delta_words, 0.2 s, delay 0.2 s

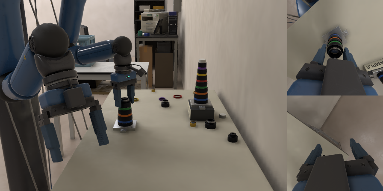R -130 273 533, 28 91 -32, -75 0 -66, 94. L -81 374 1117, 1 100 0, 71 -1 70, 57. Base. Camera 480, 0 30 95, 100 1 0

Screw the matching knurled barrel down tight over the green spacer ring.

R right 0 L left 1 tipaway 0 close 16 B500500500
